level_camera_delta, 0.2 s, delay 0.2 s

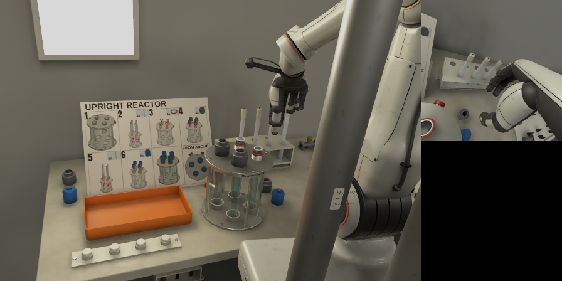R 231 397 1003, 1 100 -2, 22 2 98, 54, tips 21 29 177, 34 104 178, 9 104 178, -14 57 94, -30 55 85. Base. Camera 642, 3 42 91, 100 -7 0

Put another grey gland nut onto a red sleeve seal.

R502536500501466501501t500500500i500500501r500500500l500500500 B500500500
